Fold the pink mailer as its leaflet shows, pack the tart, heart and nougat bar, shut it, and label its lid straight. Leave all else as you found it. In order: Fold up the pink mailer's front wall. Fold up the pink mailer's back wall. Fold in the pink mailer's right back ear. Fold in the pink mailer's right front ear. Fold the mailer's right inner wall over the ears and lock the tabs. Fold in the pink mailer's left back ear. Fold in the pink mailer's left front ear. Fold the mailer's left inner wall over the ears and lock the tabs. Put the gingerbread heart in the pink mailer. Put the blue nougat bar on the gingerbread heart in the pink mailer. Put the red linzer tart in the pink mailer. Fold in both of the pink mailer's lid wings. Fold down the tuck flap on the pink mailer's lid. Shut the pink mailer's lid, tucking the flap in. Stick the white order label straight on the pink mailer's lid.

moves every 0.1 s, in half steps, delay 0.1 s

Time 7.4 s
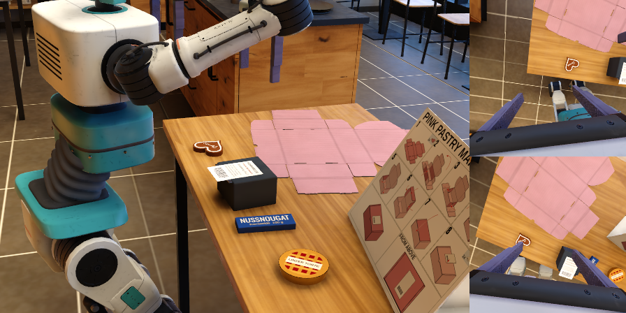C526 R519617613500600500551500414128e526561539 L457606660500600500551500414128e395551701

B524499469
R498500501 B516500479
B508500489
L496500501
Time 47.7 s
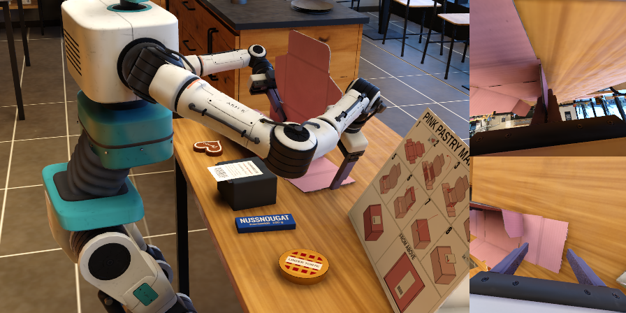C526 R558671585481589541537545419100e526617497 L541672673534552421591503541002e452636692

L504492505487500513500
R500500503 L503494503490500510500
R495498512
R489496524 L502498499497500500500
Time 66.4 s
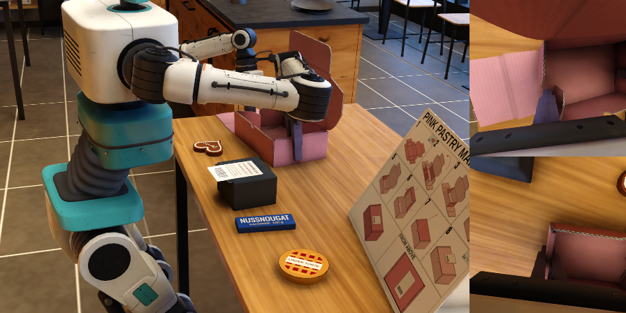C526 R543675614513599506459500591009e538604535 L514677668510597478541476412000e438634703

L481494534
L483484552
L485474574497500500500
L481476593489498496500
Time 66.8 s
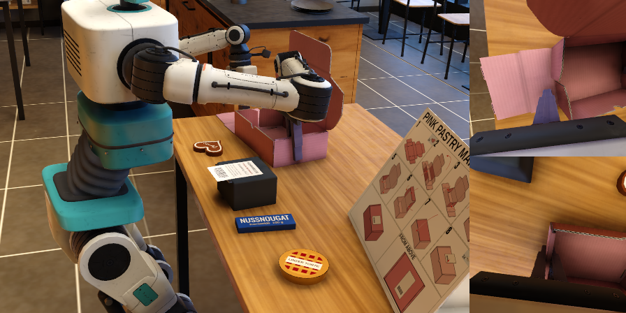C526 R543675614513599506459500591009e538604535 L510675677510597478541476412000e433631706

L472484605484500493500
L469490608482500491500
L470494602482500491500
L476504581484500493500
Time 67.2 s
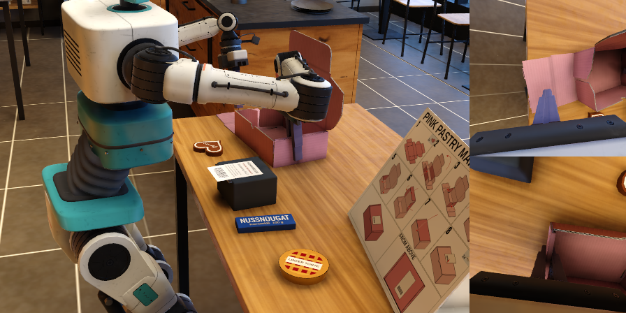C526 R543675614513599506459500591009e538604535 L504670699515593468539464415000e422626712

L484514557489500496500
L492528528496500498500
L499536508499500498500
L501526502
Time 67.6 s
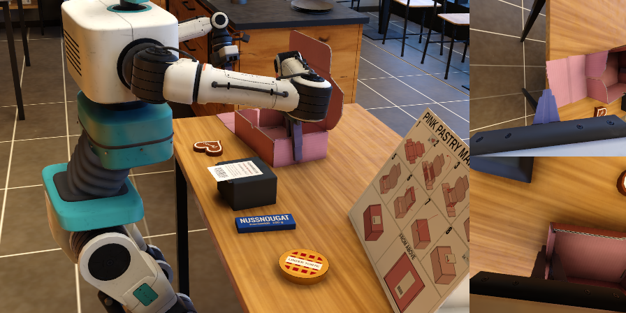C526 R543675614513599506459500591009e538604535 L500673712519589459538455419000e419625713

hold
hold
hold
L500502500
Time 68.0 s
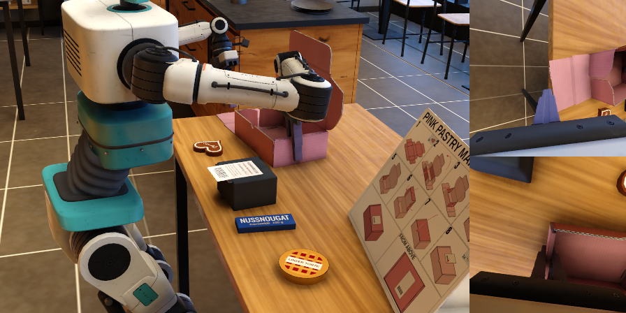C526 R543675614513599506459500591009e538604535 L500676712519589459537454419000e418626712

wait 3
R500502500 L502502499
R500500500501500502500 L506502498
R499500498505500503500 L507504496
R499498498508500504500 L506504498
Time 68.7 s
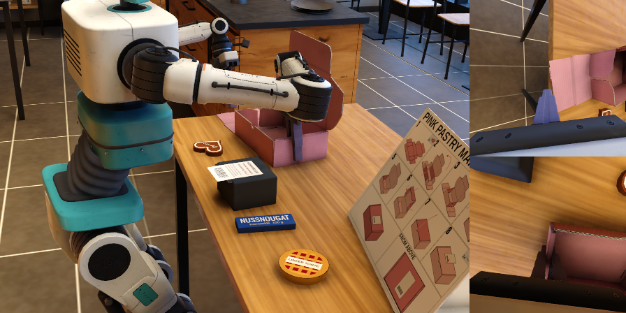C526 R544675614513599506459500591009e538604535 L501677712519589459538455419000e419626712

R499498498508500504500 L503504497
R500498500507500505500 L505502496
L507500486
R500500500503500500500 L512496477
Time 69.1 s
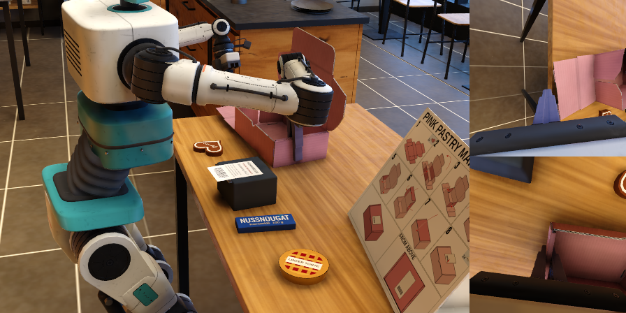C526 R543675614510599511459494591009e538605531 L502678711519589459537455419000e420627712

R500500500 L511488473503502500500
L513476474504502502500
R500500503497500500500 L511460476508500504500
R496500508496500498500 L511450473512500505500
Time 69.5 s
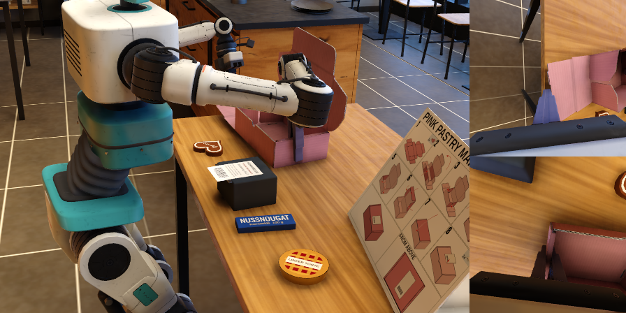C526 R544675613511599511459495591009e538605531 L504674706518591462538458418000e422626712

R495500509496500498500 L515442467518500509500
R496502508497500500500 L517436460522500511500e543464506
R498504507 L524430450529500513500e558444507
R498506504500500500500 L527430439533500515500e575430500
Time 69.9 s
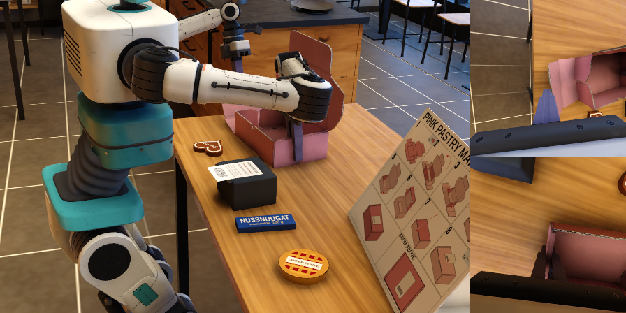C526 R544675614513599506459500591009e538604535 L507662701512596474540471413000e428622713

L534440425530500514500e585424490
L536452421523500512500e584426480
L529468435515500509500e563442479
L522484451508500504500e539460484
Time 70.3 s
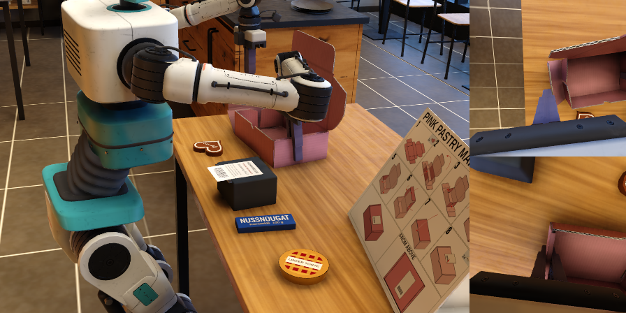C526 R544675614513599505459500591009e538604535 L514648685502600496542496409000e446605711

L511494476e515482493
L504500492e506494498
hold
L501502502
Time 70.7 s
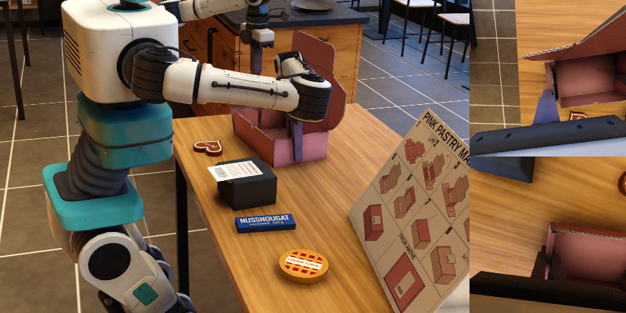C526 R544675614513599506459500591009e538604535 L517646678500600501542501409000e451600708

L501500502499500498540
L499502506500500500540
L496502511500500500540e494488505
L492502522500500500540e482480512
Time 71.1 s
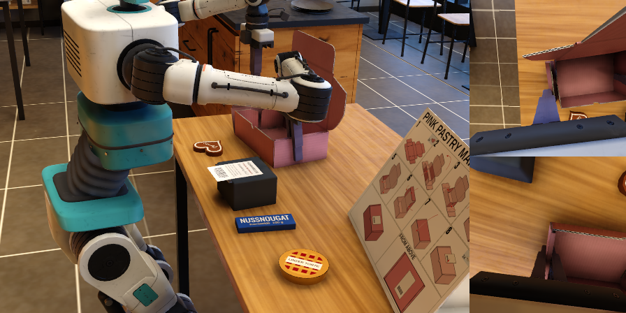C526 R544675614513599506459500591009e538604535 L517646679500600500542500409000e451600709

L487500529499500498540e476488515
L489500527500500500528
L492502519
L502502499
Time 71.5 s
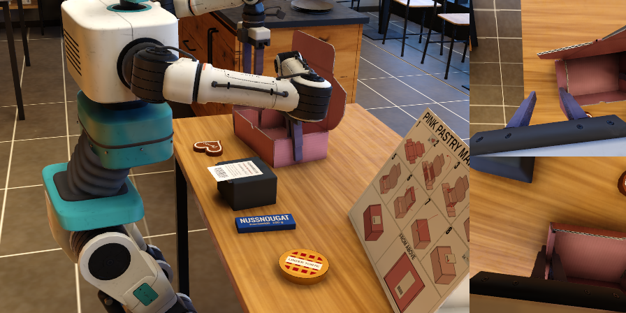C526 R544675614513599506459500591009e538604535 L514646684500600500542500409062e447597711

L511500478
L516500469e518490490
L516502469e516478492
L516508466
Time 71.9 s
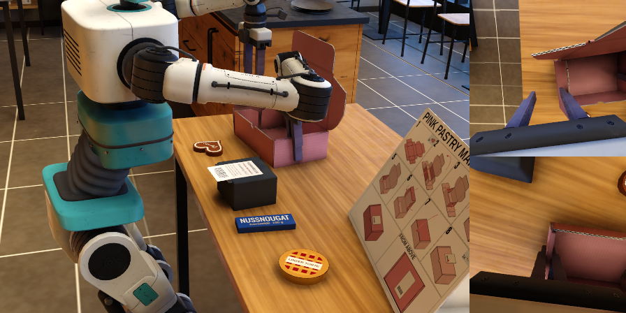C526 R544675614513599506459500591009e538604535 L516646681500600500542500409062e449596710

L518514465
L518524462
L518532462
L516542466
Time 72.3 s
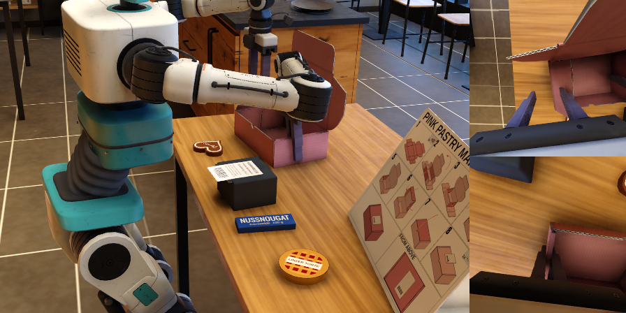C526 R544675614513599506459500591009e538604535 L520650672500600501542501409061e455597706

L515546467
L513548474
L509550480
L502550493
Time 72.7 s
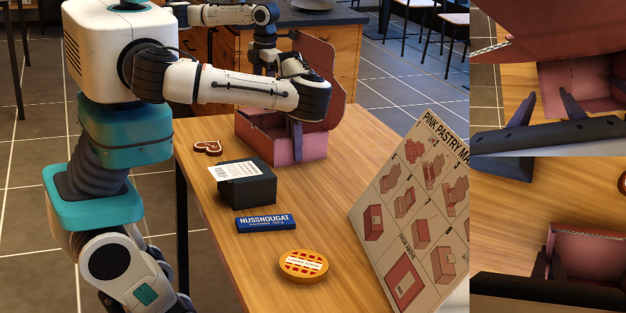C526 R544675614513599506459500591009e538604535 L522658667500600501542501409061e458600704

L498546504
L494542518e485510510
L491540523
L491538523
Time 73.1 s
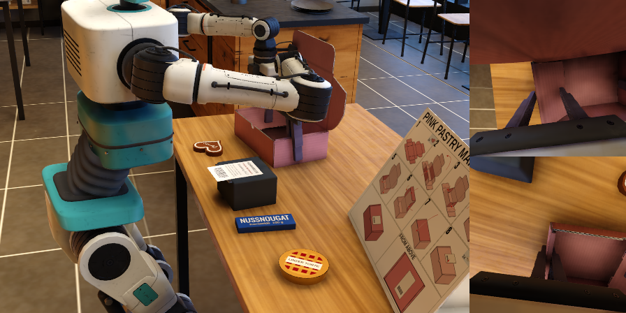C526 R544675614513599506459500591009e538604535 L522668667500600500542500409062e457604704

L493534516
L496522511500500500500
R498508501
hold
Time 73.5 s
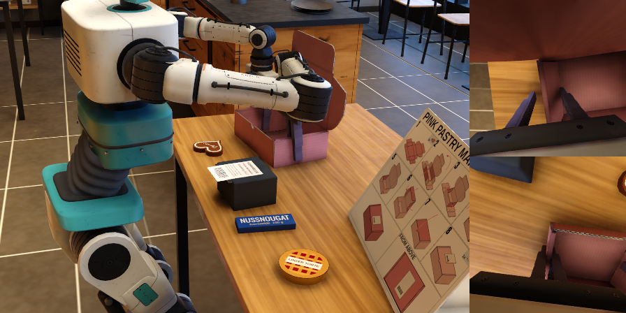C526 R544675614513599506459500591009e538604535 L521675670500600500542500409062e454607705

L500500500
L500500500501500502460
L500498500500500500460
L501494502500500500460
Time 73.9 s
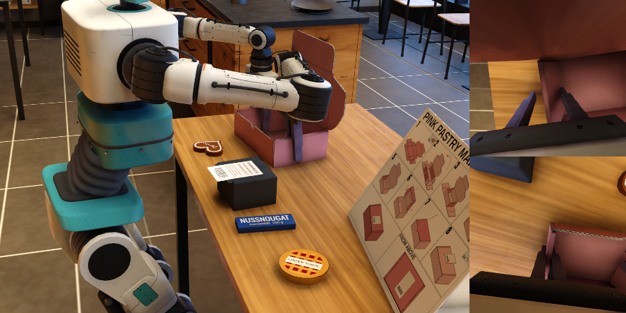C526 R544675614513599506459500591009e538604535 L521675670500600500542500409062e454607705

L501492502
L501490502500500500465
L498492507
L499494506
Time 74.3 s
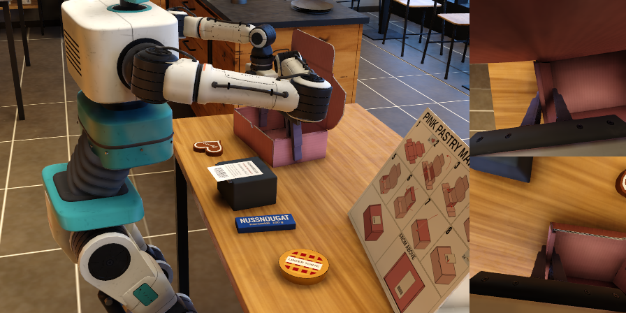C526 R543675615513599507459499591009e538605535 L521673670501600499541498409022e454606706

L500496503
L502494499
hold
hold
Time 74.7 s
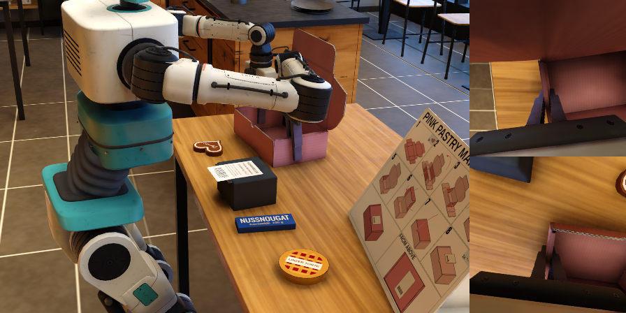C526 R543675614512599507459498591009e538605534 L520672671500600499542499409012e454606706

hold
L503504497500500500496
L502510496
L502514496
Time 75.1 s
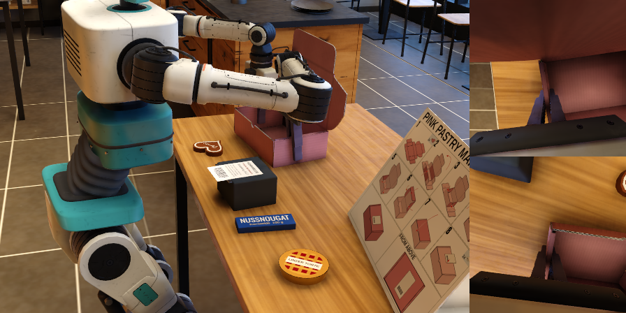C526 R543675614513599507459499591009e538605535 L520672671500600500542500409011e454606706

L502514496
L502514496
L502516496
L502520496
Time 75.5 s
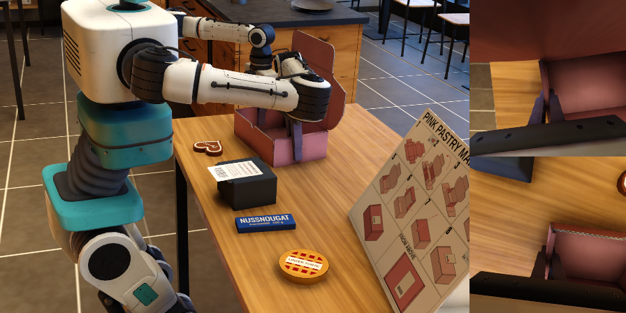C526 R543675614513599506459500591009e538604535 L520674671500600500542500409009e454607706

hold
L502522496
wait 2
L502526496
L502528496
L502530496
L502532496
hold
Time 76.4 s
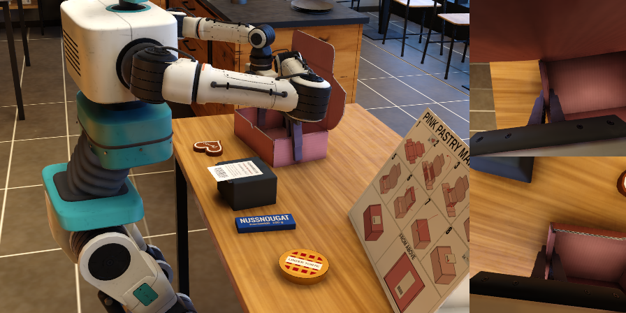C526 R543675614513599506459500591009e538604535 L521674671501600500542500409010e454607705

hold
hold
R500504500498500501531 L501520494498500501531
R500502500 L501516494
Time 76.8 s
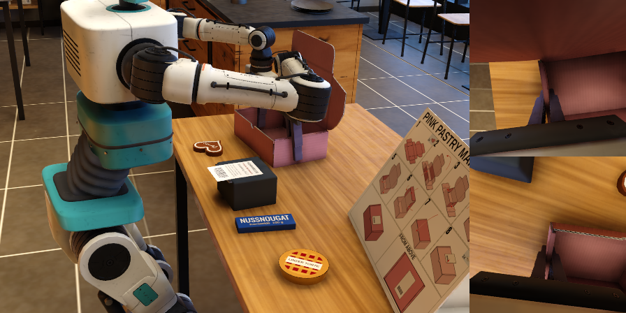C526 R543675614513599506459500591009e538604535 L521675671500600501542501409009e454608705

hold
hold
hold
hold
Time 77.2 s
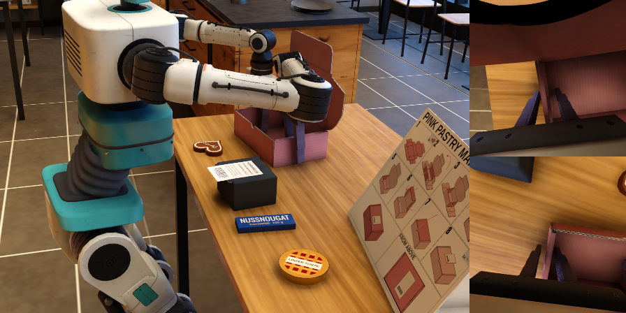C526 R544676614513599505459500591040e538604535 L521677670500600500541500409040e454608705

hold
R500500500
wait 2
R500500500502500499540
R500500500502500499540
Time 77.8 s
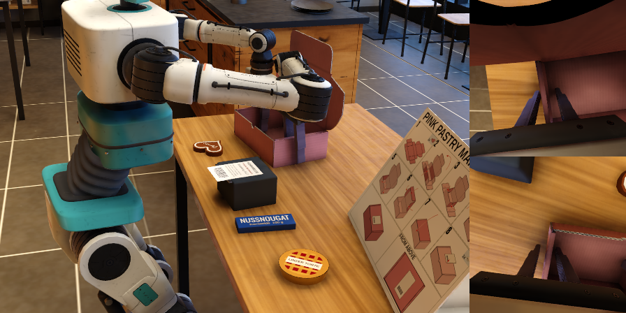C526 R543675614512599505459500591040e538604535 L521677670500600500541500409040e454608705

R500502500500500500540
R500502500498500501540
R500500500500500500540
R500500500500500500540
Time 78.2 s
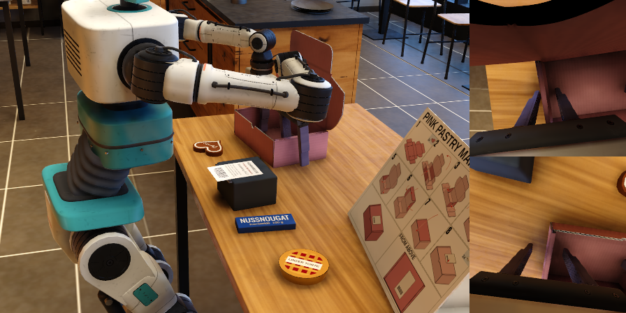C526 R543676614513599506459500591080e538604535 L521677670500600500541500409040e454608705

hold
hold
hold
hold
R500488500 L500490500
